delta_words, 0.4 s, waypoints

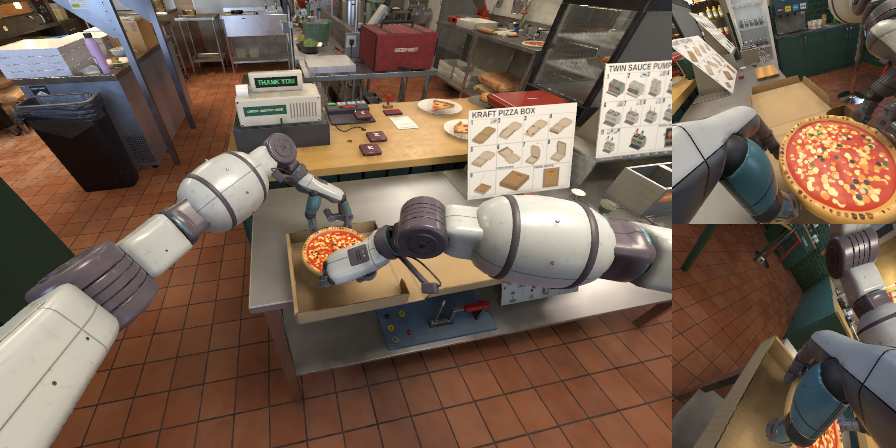R 18 536 393, -10 92 39, -98 -2 -20, 38, tips 22 17 153, 22 96 155, 8 54 90. L -12 536 556, 10 93 -36, -98 2 -20, 36, tips 21 -19 153, 21 -97 154, 9 -54 91. Base. Head -11 42. Camera 611, 0 67 74, 100 0 0

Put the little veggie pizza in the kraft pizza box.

R left 2 down 9 close 1t499500500i500499500m500500500 L left 2 down 9 close 1t501499500i500501500m500500500 B500500500
